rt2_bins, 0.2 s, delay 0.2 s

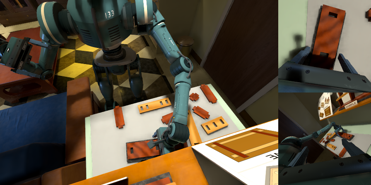R 303 -209 406, 30 93 -22, 84 -36 -41, 110. L 581 207 42, 1 -33 -94, -100 -3 0, 94. Base. Camera 710 155 705, -57 -1 -82, 8 99 -7

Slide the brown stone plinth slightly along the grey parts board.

0 128 128 128 128 128 128 0 128 128 128 128 128 128 130 128 128 128
